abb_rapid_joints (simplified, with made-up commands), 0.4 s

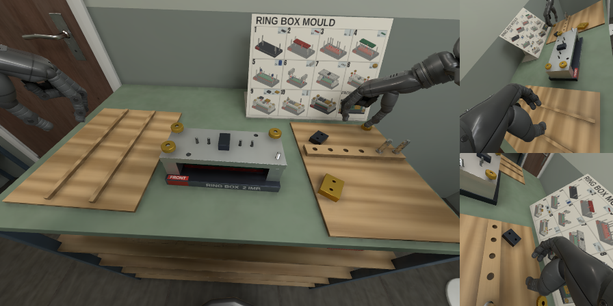R joints 128 65 -97 72 120 -76 -41, 591 -406 68, 0 1 -100, 67 75 1, 40, tips 15 19 124, 24 74 126, 6 74 125, -10 40 66, -22 39 60. L joints 127 65 -77 97 114 -84 -14, 506 280 150, 1 -1 -100, -60 80 -1, 34, tips 15 -23 124, 24 -71 125, 6 -71 125, -10 -40 66, -22 -39 60. Torso joints 111. Base. Head -4 30. Camera 228 -7 335, 68 -7 -73, -7 -100 2
T_ROB_R: MoveAbsJ [128.4,64.6,-97.5,71.5,119.6,-76.3,-41.1], v10, fine, tool0;
T_ROB_R: g_MoveTo 40.4;
T_ROB_R: Set_thumb [14.8,18.8,124.4];
T_ROB_R: Set_index [24.1,73.9,125.6];
T_ROB_R: Set_middle [6.1,74.4,125.4];
T_ROB_R: Set_ring [-9.8,40.2,66.0];
T_ROB_R: Set_little [-21.6,38.9,59.8];
T_ROB_L: MoveAbsJ [127.4,65.5,-76.9,97.2,114.4,-84.0,-14.5], v10, fine, tool0;
T_ROB_L: g_MoveTo 33.6;
T_ROB_L: Set_thumb [14.7,-22.6,124.0];
T_ROB_L: Set_index [24.0,-71.1,125.4];
T_ROB_L: Set_middle [6.3,-71.3,125.3];
T_ROB_L: Set_ring [-9.9,-40.2,65.8];
T_ROB_L: Set_little [-21.7,-39.5,59.7];
Set_torso [111.1];
Set_base [0.0,0.0,0.0];
Set_head [-4.5,30.1];

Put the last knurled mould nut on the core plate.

T_ROB_R: MoveAbsJ [121.4,56.9,-94.8,43.7,123.3,-85.0,-63.2], v300, fine, tool0;
T_ROB_R: g_MoveTo 40.0;
T_ROB_R: Set_thumb [14.9,18.8,124.4];
T_ROB_R: Set_index [24.1,73.3,125.6];
T_ROB_R: Set_middle [6.1,74.7,125.4];
T_ROB_R: Set_little [-21.4,38.8,59.8];
T_ROB_L: MoveAbsJ [126.7,65.6,-77.2,97.3,114.2,-83.4,-14.7], v10, fine, tool0;
T_ROB_L: g_MoveTo 33.7;
T_ROB_L: Set_thumb [14.5,-22.6,124.2];
T_ROB_L: Set_index [24.0,-71.3,125.5];
T_ROB_L: Set_middle [6.3,-71.2,125.5];
T_ROB_L: Set_ring [-10.0,-40.3,65.5];
T_ROB_L: Set_little [-21.5,-39.5,59.7];
Set_torso [114.5];
Set_base [-0.1,-0.1,0.0];
Set_head [-4.4,30.1];
